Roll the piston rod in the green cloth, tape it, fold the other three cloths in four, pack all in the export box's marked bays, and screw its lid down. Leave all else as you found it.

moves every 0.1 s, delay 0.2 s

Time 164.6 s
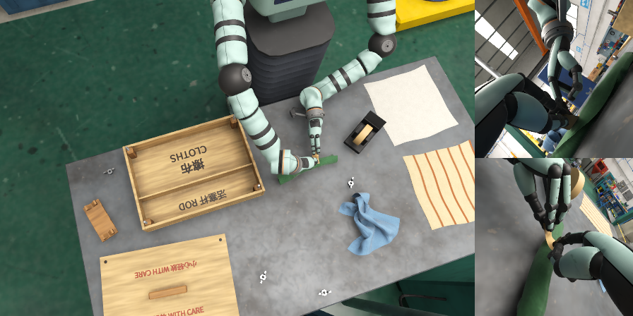C572 R560800341504600501598496518000t527565579i525592602m504534554e499713379 L571794355516561422510578562000t513468605i518459605m504462605e624754439

Ri499500500
hold
hold
R500500502i499499500 Lt500490497i500505498m500501499
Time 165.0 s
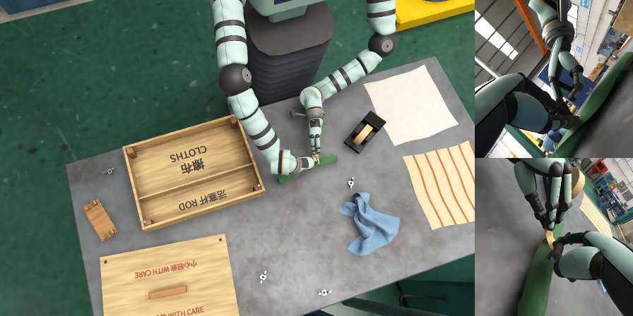C572 R560800341504600501598496518000t527565579i524593602m504534554e499714379 L571794355516561422510578562000t513468605i518458605m504462605e624754439

Lt500497498i500498500m499494500
R500501501 Lt500505499i500490500m500489499
Lt499508499i500487501m500485500
Ri499498501 Lt500509500i500487500m500487501
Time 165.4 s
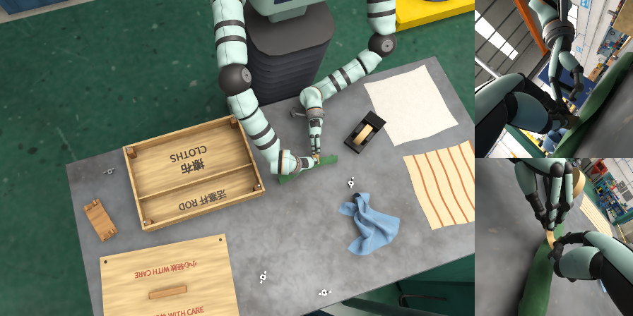C572 R560800341505600501598495518000t527565579i524593601m504534554e499714379 L571794355516561422510578562002t513470604i518455606m504456604e624754439

Lt500507500i500492500m500492501
Lt500505500
Ri499497502
hold
